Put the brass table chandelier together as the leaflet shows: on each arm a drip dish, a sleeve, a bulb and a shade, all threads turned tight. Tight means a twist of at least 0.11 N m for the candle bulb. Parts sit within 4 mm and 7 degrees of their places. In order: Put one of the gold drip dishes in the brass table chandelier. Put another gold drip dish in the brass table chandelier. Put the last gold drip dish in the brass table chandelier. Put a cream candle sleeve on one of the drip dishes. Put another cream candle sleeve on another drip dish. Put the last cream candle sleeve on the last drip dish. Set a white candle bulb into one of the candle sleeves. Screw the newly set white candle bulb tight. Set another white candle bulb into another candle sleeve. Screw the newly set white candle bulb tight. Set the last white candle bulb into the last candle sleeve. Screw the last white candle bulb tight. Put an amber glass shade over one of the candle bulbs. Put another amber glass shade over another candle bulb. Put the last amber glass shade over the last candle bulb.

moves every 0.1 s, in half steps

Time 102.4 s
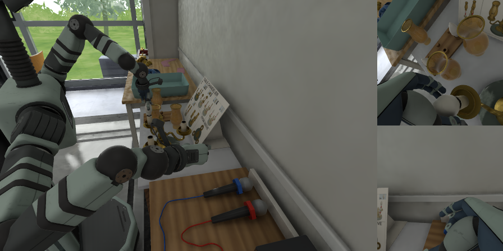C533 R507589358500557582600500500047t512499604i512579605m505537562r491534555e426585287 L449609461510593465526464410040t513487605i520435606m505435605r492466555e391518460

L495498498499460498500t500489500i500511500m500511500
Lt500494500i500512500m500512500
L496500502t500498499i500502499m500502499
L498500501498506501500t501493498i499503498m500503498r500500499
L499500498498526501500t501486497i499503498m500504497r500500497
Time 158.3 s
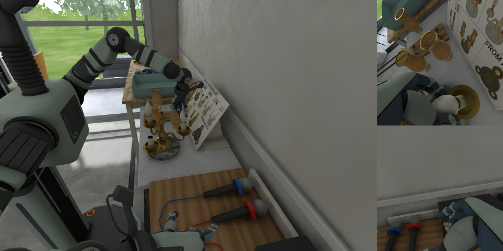C533 R505589301525557579595500470047t512499604i512579605m505537562r491534555e406584258 L495610446522593469553462424033t513485605i520440605m505439605r491466555e434526439

L503498505500582500500i500506499m500508498
L504500505500602500500t500487498i500506499r500500498
L506500504502612499500r500500498
L505498502502612499500t499487497r500500498
L504498500502612499500i499504499m500506498r500499498
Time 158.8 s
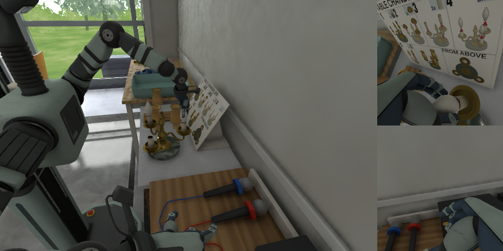C533 R505589301525557579595500470047t512499604i512579605m505537562r491534555e406584258 L496610446489593465472463411031t514484605i520441605m505440605r491466551e429521438

L504498500500612500500
L504500498500612500500t498486497r500499498
L504498498499612498500
L501498497499612498500
L501498497502608499500r500499499
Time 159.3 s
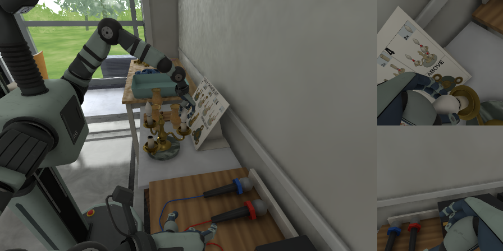C533 R505589301525557579595500470047t512499604i512579605m505537562r491534555e406584258 L496610445466593487413463468031t514484604i520441605m505440605r491465548e427519442

L499498498502592499500
L500498500500570500500
L500498504500540500500
L500498504t496487497i500504499m500506499r500500499
L500498504500502500500
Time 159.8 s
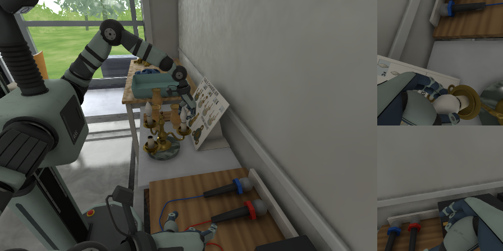C533 R505589301525557579595500470047t512499604i512579605m505537562r491534555e406584258 L496610444465593511410463525031t514484604i520441605m505440605r491464547e428520443

hold
L501500506500502500500t497484496i499506499m500507498
L500500504500514500500t498478494i499509498m500510496
L500498504500528500500t498477493m500511496
L500498504500536500500t498476493i499509498
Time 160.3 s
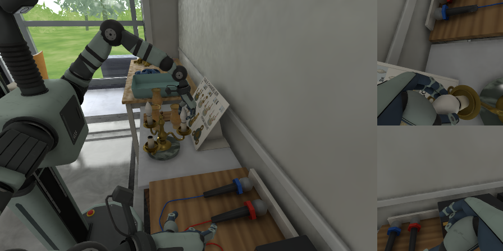C533 R505589301525557579595500470047t512499604i512579605m505537562r491534555e407584258 L496610444466593515414463535030t513483604i521441605m505440605r491464547e428521444

L500498504500538500500
L499498503500538500500
L499498503500538500500
L499498503500538500500
L499498503500536500500t496477494
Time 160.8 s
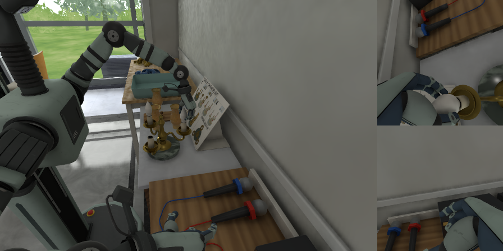C533 R505589301525557579595500470047t512499604i512579605m505537562r491534555e407584258 L496610444474593525431464562030t515483604i521441605m505440605r491464547e430522445

L499498503500528500500
L499498503500518500500
L499500503501514502500t494477493i498510498
L499500503501514502500
L498500501500500500500
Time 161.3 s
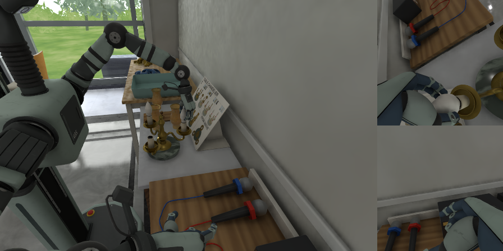C533 R505589301525557579595500470047t512499604i512579605m505537562r491534555e406584258 L495610444479593529443464574030t515483604i520440605m505440605r491464547e430523445

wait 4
Lt496479494m500511497
Lt497490498i500505499m500505499
Lt499500500i500499500m500501500
Lt500501500m500499500
L499496503
